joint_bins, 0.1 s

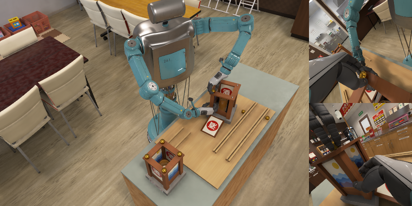R joints 73 9 -120 59 28 35 122, 433 121 932, -56 75 -34, 80 60 -1, 18, tips 15 29 124, 21 62 125, 4 63 125. L joints 111 47 -118 109 119 -40 -37, 427 128 1055, 0 0 -100, -14 99 0, 19, tips 14 -30 124, 24 -65 125, 6 -64 125. Torso joints 383. Base. Camera 1280 -565 2101, -65 22 -73, 42 90 -10

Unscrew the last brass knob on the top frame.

128 128 128 128 128 128 128 9 128 128 128 128 128 128 128 128 128 114 119 144 106 144 95 80 58 128 129 128 128 127 128 128 127 128 128 128 128 128
